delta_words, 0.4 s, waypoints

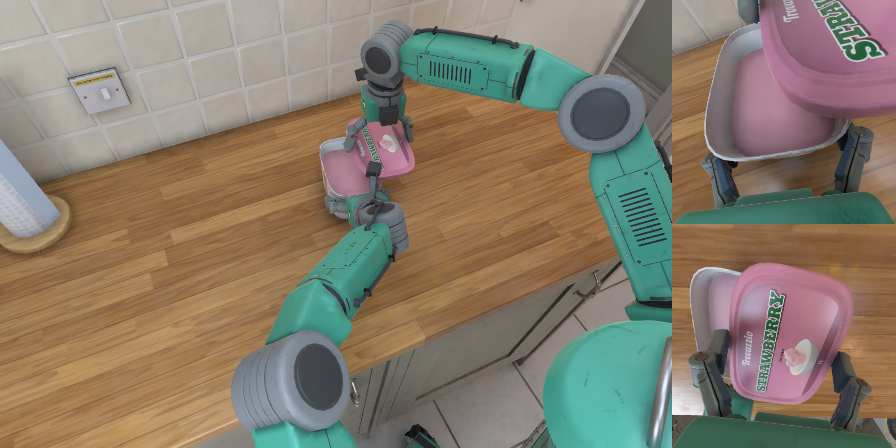R 90 671 681, 0 100 0, 97 0 23, 111. L 42 752 609, -19 58 79, 97 0 24, 100. Base. Camera 792, 0 81 58, 100 0 0

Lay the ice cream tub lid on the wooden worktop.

R right 94 down 9 away 15 tipaway 0 close 9 L right 1 tipaway 0 close 10 B500500500
